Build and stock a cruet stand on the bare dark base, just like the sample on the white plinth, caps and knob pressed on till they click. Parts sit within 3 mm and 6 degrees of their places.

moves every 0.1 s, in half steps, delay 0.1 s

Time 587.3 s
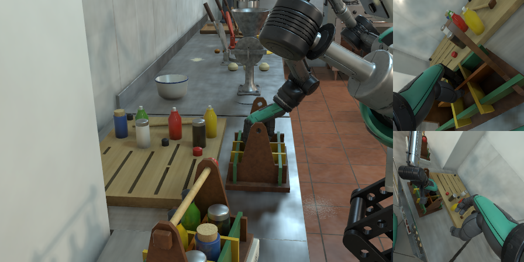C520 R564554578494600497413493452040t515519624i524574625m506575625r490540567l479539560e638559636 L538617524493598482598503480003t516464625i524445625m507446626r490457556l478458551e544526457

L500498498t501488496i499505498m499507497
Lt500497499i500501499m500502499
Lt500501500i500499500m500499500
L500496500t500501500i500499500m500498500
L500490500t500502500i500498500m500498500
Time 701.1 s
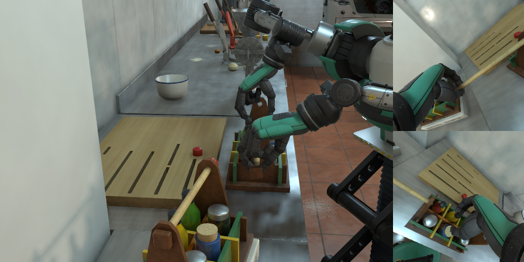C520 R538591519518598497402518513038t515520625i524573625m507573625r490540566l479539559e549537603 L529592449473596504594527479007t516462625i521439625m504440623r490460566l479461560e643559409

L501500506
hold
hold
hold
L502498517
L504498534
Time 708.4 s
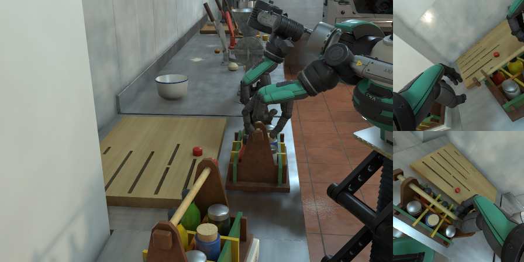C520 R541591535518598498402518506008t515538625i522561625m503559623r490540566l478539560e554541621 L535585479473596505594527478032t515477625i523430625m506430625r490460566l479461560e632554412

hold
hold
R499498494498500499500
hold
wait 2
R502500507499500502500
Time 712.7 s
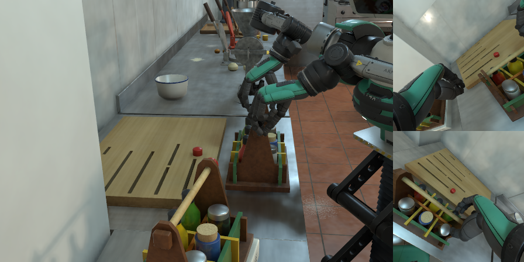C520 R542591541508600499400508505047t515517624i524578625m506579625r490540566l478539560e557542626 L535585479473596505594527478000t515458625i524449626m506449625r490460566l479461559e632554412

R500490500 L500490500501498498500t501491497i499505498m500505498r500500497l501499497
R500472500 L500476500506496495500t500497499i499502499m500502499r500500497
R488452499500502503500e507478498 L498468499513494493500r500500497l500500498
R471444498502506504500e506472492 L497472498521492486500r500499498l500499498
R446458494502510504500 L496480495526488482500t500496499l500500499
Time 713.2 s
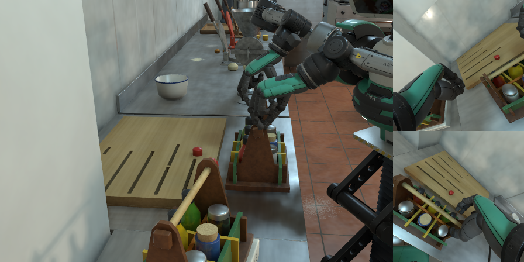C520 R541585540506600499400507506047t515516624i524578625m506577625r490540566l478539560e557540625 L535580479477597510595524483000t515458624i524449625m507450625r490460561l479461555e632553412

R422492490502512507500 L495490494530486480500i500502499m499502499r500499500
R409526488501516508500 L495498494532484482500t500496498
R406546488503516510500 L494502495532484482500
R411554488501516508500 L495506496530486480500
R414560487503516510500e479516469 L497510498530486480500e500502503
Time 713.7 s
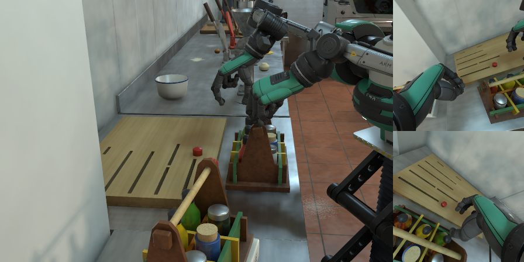C520 R520587538501600500402501518046t515516624i524578625m506577625r490540566l478539560e554540620 L534579478490594533599510500000t515457624i524449625m506450625r490459561l479460555e631553412

R419566488500516510500e480514464 L499516502531486479500t500495499i499503499
R422570490500514510500e478524466 L499522504531484479500
R433572492501512508500e478528466 L499534512530486480500
R448578493502508507500e480532470 L500550520528486483500e498512499
R464570495501506506500e485528476 L502556524521490489500e496522499
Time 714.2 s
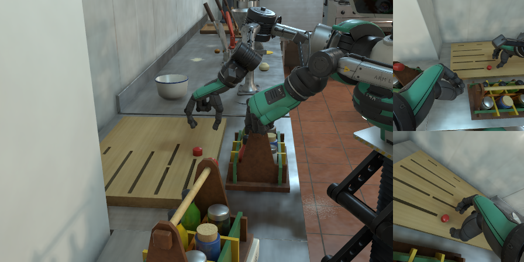C520 R501604536495600502405495529046t515516624i524578625m506577625r490540566l478539560e548545611 L534585481501583556599491512000t515457624i524449625m506450625r490459561l479460555e630555412

R481558498e491522488 L503550525513494493500
R493536500 L504534521
R500518500 L503516512
hold
hold
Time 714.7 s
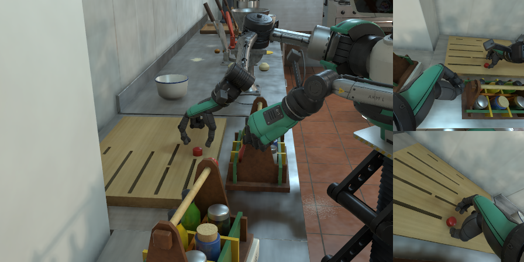C520 R498614535494600502405493531046t515516624i524578625m506577625r490540566l478539560e546550608 L535593486503578562598485515000t515457624i524449625m506450625r490459561l479460555e629558412

hold
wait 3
R500510500500502500500t500505500i500495500m500495500
R500522500t500511500i500489500m500489500
R500530500t500511500i500488500m500488500
R500528500t500510500i500488500m500489500
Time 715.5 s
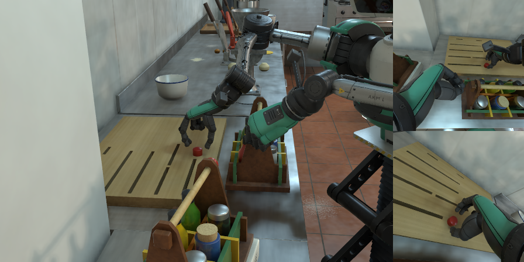C520 R498616535494600502406493532038t515520624i524573625m506573625r490540566l478539560e546551607 L535593486502578562598485515000t515457624i524449625m506450625r490459561l479460555e629558412

R501518498t500503500i500495500m500495500
Rt500499500m500499500
Rt501511497i499494498m500495498r500500499l501500499
Rt503525491i498488496m499488495r500500497l501500497
R500500500t504535485i497483493m499483492
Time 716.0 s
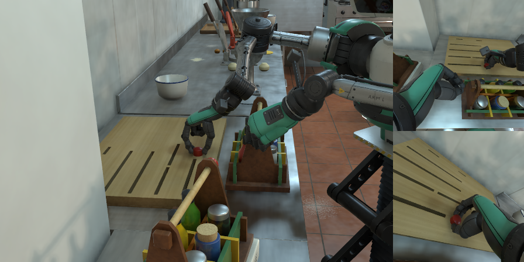C520 R498620535494600502406493532021t515528624i524564625m506564625r490540565l479539559e545552607 L535593486503578562598485515000t515457624i524449625m506450625r490459561l479460555e629558412

Rr500500497
Ri497482493m500483492r500500497l501500498
R500498500t503532487i498483494l501501498
R500490500t503530488m500484493r500500497l500500498
R502476501497502500500t503528489i498485495m499485494r500500497l500500498
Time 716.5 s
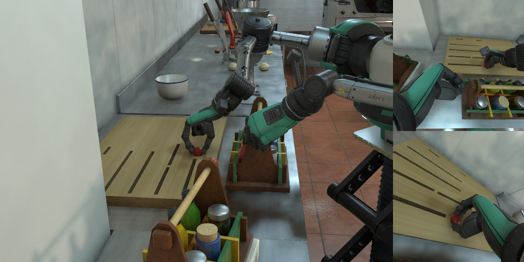C520 R498620535494600502406493532019t515529624i524563625m507563625r490540561l479540555e545552607 L535593486503578562598485515000t515457624i524449625m506450625r490459561l479460555e629558412

R504454505492506494500t502526490i497487495m499486494l500500498
R509438512487512487500t502524492i497488496m499488495r500501497l500501498
R512438517482520484500t502522493i498489497l500501498e512480527
R518450519480524480500t502521493m499489496e512484527
R518464519477524477500t502520494i498490497m499490496r500501499l500501499e513494533
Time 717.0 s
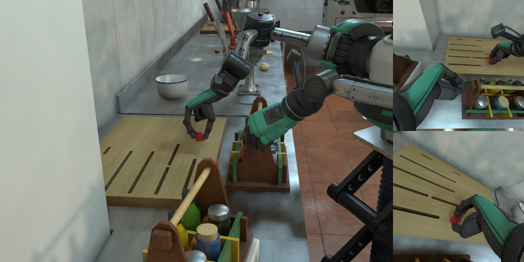C520 R500608537501600493409504542020t515529624i524563625m507563625r490541557l478540552e547549611 L535593486503578562598485515000t515457624i524449625m506450625r490459561l479460555e629558412

R517468521475524476500t501519494l500501499
R517476521477524477500r499501499
R519478522477524477500r499501499
R520482520477524477500 Lt500496498
R520482520477524477500
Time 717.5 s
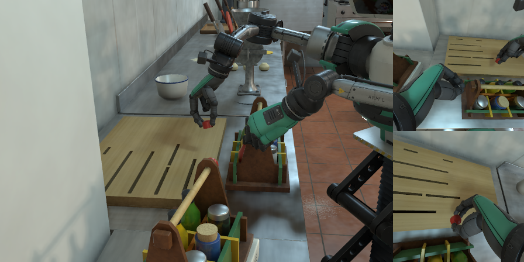C520 R505601541516594471423530556020t515529624i523563625m506563625r490542556l478542551e550549619 L535593486503578562598485515000t515457624i524449625m506450625r490459561l479460555e629559412

R518484519477524477500t502520494r500501500
R519486522477524477500 Lt500495499
R519488522477524477500
R520488520477524477500
R521490519477524477500
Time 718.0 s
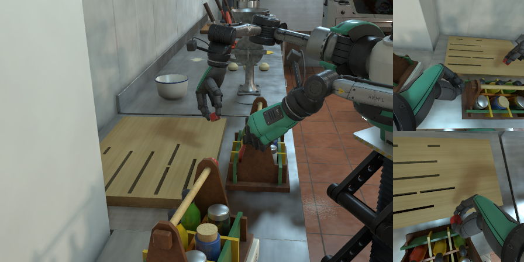C520 R510597545524582448444555562020t515529624i523563625m506563625r490543556l478542551e555552627 L535593486503578562598485515000t515457624i524449625m506450625r490459561l479460555e629559412

R521490521477524477500
R521490521477526477500
R521490521476526479500
R524490521476524479500 Lt501496498
R526490522477522477500
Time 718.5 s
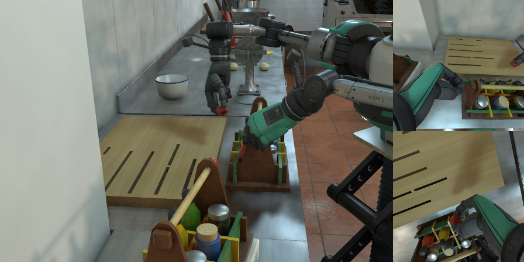C520 R515594549524565428469576558020t515529624i523563625m506563625r490543556l478542551e561556636 L535593486503578562598485515000t515457624i524449625m506449625r490459561l479460555e629559412

R527490521475524476500
R530490520475524476500
R531490522477524477500
R533490523477524477500
R535490524476524479500
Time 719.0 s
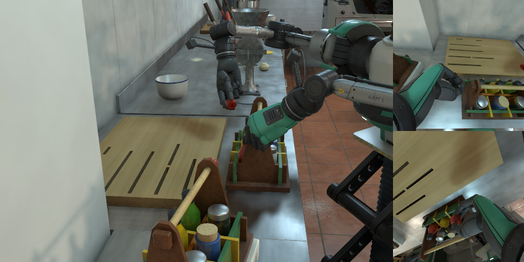C520 R522591554517544412496590544020t515529624i523563625m506563625r490543556l478542551e571560646 L535593486503578562598485515000t515457624i524449625m506450625r490459561l479460555e629559412

R537492524476524479500
R543492526477524477500 Lt500495499
R551490526477524477500
R559490528476524479500
R567492528476522479500e596522533
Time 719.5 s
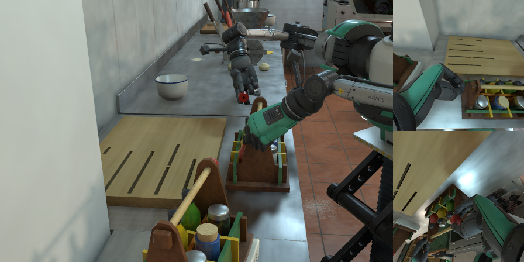C520 R533588559503523403521595523020t515529624i523563625m506563625r490543556l478542551e587563655 L535593486503578562598485515000t515457624i524449625m506450625r490459561l479460555e629559412

R570500521477522477500e596524526
R565508507480520480500e585526517
R545516487485514486500e552514507
R524522475490506493500e514504501
R509518479e496498499
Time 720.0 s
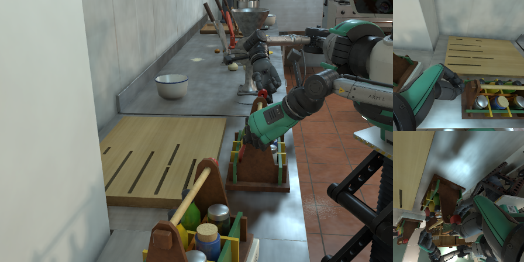C520 R547589561489507401538593502020t515529624i523563625m506563625r490543556l478542551e608568660 L535593486502578562598485515000t515457624i524449625m506450625r490459561l479460555e629558412

hold
hold
Rt501520494i499490497
hold
Lt501496498
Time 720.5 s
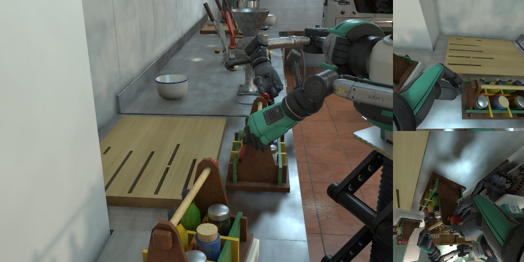C520 R547590559489506401538592501020t515529624i524563625m506563625r490543556l478542551e608568660 L535593486503578562598485515000t515457624i524449625m506450625r490459561l479460555e629558412

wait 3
Lt500496499
hold
hold
Lt500495499
hold
Rt501519494i498491497
hold
R500500500
R496502499500502500500
R493506500
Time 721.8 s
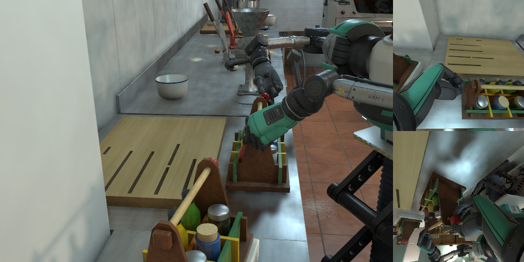C520 R547590559489506401538592502020t515529624i524563625m506563625r490543556l478542551e608568660 L535593486503578562598485515000t515457624i524449625m506450625r490459561l479460555e629558412

R491508498
R491508498
R490506497
R491506498500502500500
Lt501496498
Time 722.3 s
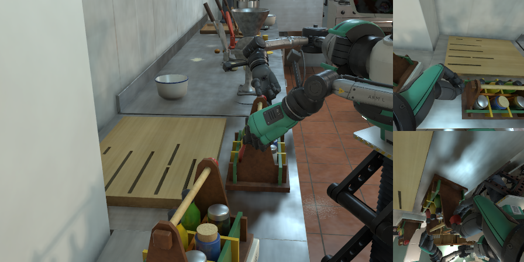C520 R545592558488506401538592501020t515529624i524563625m506563625r490543556l478542551e606568660 L535593486503578562598485515000t515457624i524449625m506450625r490459561l479460555e629558412

R498502499
R498500496
R499498492
R500498490
R500500490
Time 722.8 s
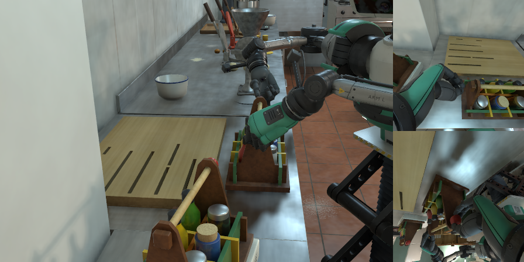C520 R544593557487506401538592501020t515529624i524563625m506563625r490543556l478542551e605567660 L535593486503578562598485515000t515457624i524449625m506450625r490459561l479460555e629558412

R499500492 L502498504
L503498510
R499498494 L503498512
L502498514
R499500494 L501498511
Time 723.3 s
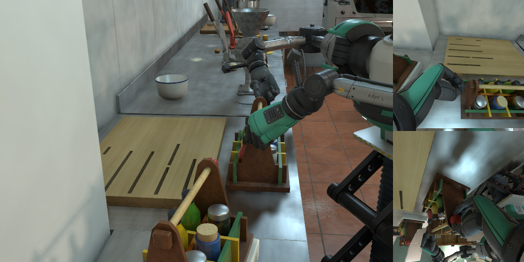C520 R544593556487506401538592501020t515529624i524563625m506563625r490543556l478542551e603567660 L535593487503578562598485515000t515457624i524449625m506450625r490459561l479460555e629558412

R499500494 L501498508
R499500492 L501500506
R500498493 L501500506
R499498492 L501500508
R500498490t502520493i498490497 L503500510
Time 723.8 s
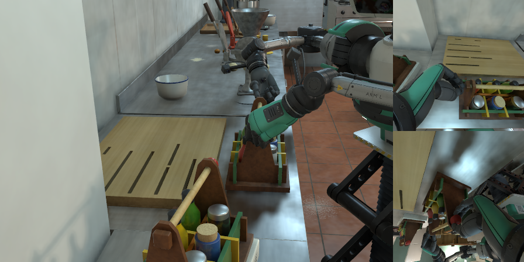C520 R543593554487506401538592501020t515529624i524563625m506563625r490543556l478542551e602567660 L535593489502578562598485515000t515458624i524449625m506450625r490459561l479460555e628558412

R499500489 L503500512i500502500
R500498487t502522493i498489497m500489496
R500498487t502525491i498488496m500488495 L503500515
R501498486t503527490i498487495m500487495 L504502518i500501499
R499498484 Lt500496499
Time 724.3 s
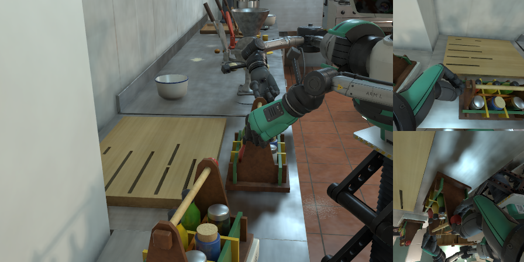C520 R543593554487507401539592501020t515528624i523563625m506563625r490543556l478542551e601567660 L535593489502579562598485516000t515458624i523450626m506450625r490459561l479460555e628558412

R499498484 L504502518
R499498484i498486496
Rt503527490
hold
R500498490 L505502514
R500498493t503525491i498488495m499488495 L504502511
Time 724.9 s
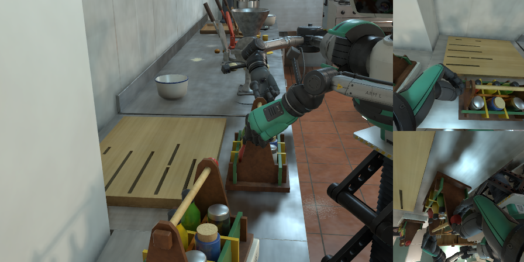C520 R543593554487507401539592501019t515529624i524562625m507563625r490543556l478542551e601567659 L535593489501579562598485516000t515458624i523450625m506450625r490459561l479460555e628558413

R501498496t502524492i498488496 L504502505
R501500498t502523492i498489496m499489495 L502502501
R502500501m500489496 L501502496
R502500504t502522493 L500500493
R501498506 L499500489
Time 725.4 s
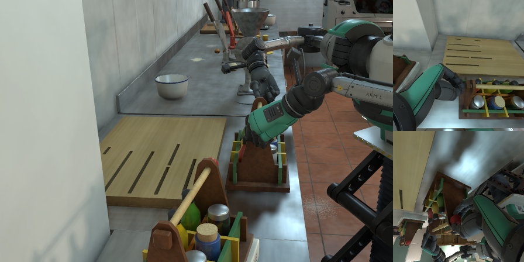C520 R544593554487506401538592501019t515529624i524562625m506563625r490543556l478542551e602567660 L535593489502578562598485515000t515458624i524449625m506450625r490459561l479460555e628558412

L500498487
R500500503t502521493i498490497 L498498486
L499498489
Rm499490496 L499500489
hold
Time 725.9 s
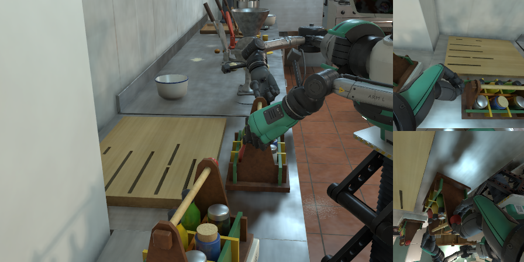C520 R544593555487506401538592501020t515529624i524563625m506563625r490543556l478542551e603567660 L535593486503578562598485515000t515458624i524449625m506450625r490459561l479460555e629559412

hold
hold
R500498500501500506500
R500498500501500511500
R503498500504500518500
